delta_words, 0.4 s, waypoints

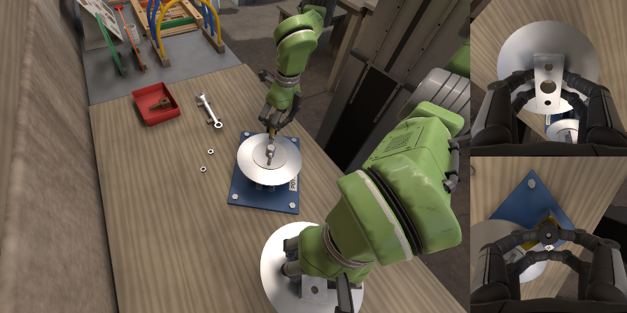R 126 504 496, 0 100 0, 74 0 67, 23, tips 19 -19 131, 18 20 131, -18 5 130, -18 -6 130. L 133 442 86, 0 100 0, -99 0 16, 35, tips 18 25 146, 18 -26 146, -18 -26 146, -18 25 146. Base. Camera 1416, 0 80 60, 100 0 0

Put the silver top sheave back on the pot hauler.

R left 15 near 3 cw 55 close 15t500510495i500486493m500489494r500511493 L up 3 away 1 tipaway 0 close 15t499463481i501552466m501552466r501449465 B500500500
